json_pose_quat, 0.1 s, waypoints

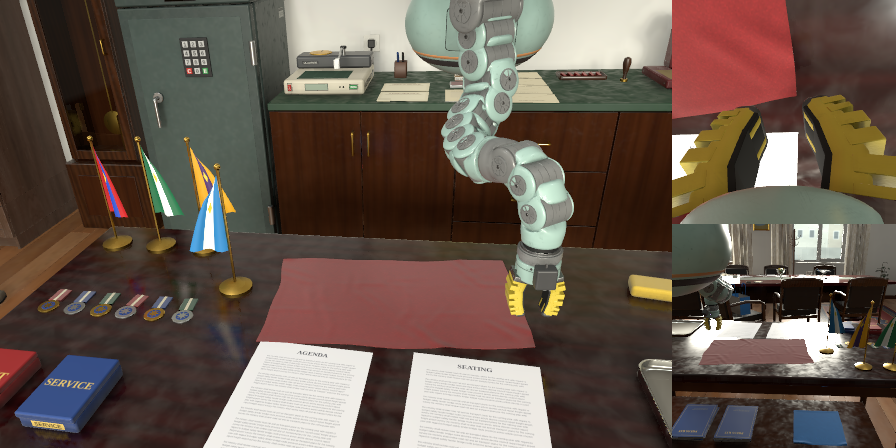R 582 90 77, 0 1 -100, -8 100 1, 27. Camera 1371 -83 631, -87 -18 -45, -18 98 -5
{"arm": {"position": [0.582, 0.090, 0.077], "rotation": [0.000, -0.042, 0.999, 0.004], "gripper": 0.027}}

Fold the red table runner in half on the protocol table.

{"arm": {"position": [0.582, 0.090, 0.053], "gripper": 0.026}}
